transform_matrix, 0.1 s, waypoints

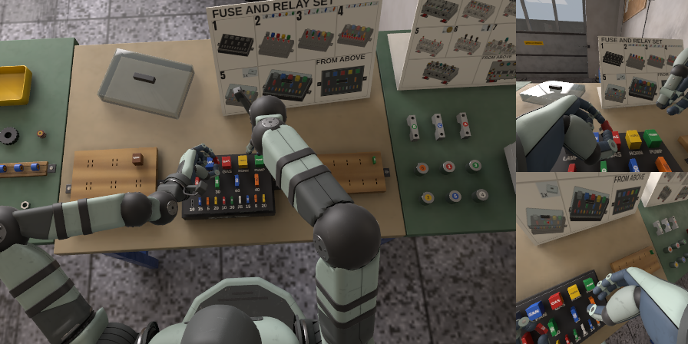R 497 -71 1016, -18 55 -81, 27 -77 -58, 16, tips 12 25 104, 20 53 105, 5 53 105, -9 34 56. L 489 23 976, 23 -73 -64, -95 -30 0, 8, tips 14 -24 91, 15 -51 92, 5 -38 53, -8 -36 47. Base. Camera 159 -68 1897, 31 -1 -95, -4 -100 -1
right matrix: 0.947 0.268 -0.176 0.497 0.321 -0.769 0.553 -0.071 0.013 -0.580 -0.814 1.016; gripper: 0.016; thumb: 0.012 0.025 0.104; index: 0.020 0.053 0.105; middle: 0.005 0.053 0.105; ring: -0.009 0.034 0.056
left matrix: 0.195 -0.953 0.232 0.489 -0.614 -0.303 -0.729 0.023 0.765 0.000 -0.644 0.976; gripper: 0.008; thumb: 0.014 -0.024 0.091; index: 0.015 -0.051 0.092; middle: 0.005 -0.038 0.053; ring: -0.008 -0.036 0.047
base: 0.000 0.000 0.000

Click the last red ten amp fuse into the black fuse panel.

right matrix: 0.947 0.269 -0.175 0.496 0.320 -0.768 0.554 0.000 0.015 -0.581 -0.814 1.011; ring: -0.009 0.033 0.055
left matrix: 0.188 -0.956 0.225 0.489 -0.620 -0.293 -0.728 0.023 0.762 -0.003 -0.648 0.976; gripper: 0.000; thumb: 0.014 -0.029 0.089; index: 0.016 -0.045 0.089; ring: -0.008 -0.035 0.048
